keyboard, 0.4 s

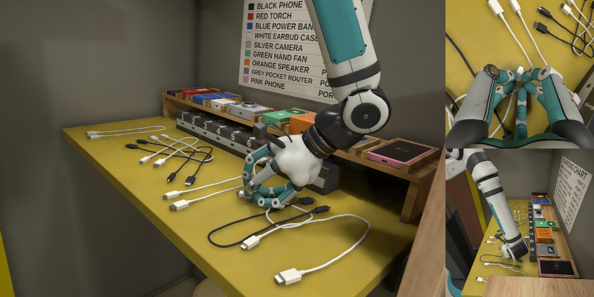R 81 282 550, -58 76 29, 64 20 74, 20, tips 0 -20 144, 18 -6 143, 10 14 143, -5 16 142, -14 -8 142. Base. Camera 300, 2 34 94, 100 -5 0

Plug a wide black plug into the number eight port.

> d1 f2 w1 x4 thumb 0 1 0 index -1 1 0 middle -1 -2 0 ring 1 -2 0
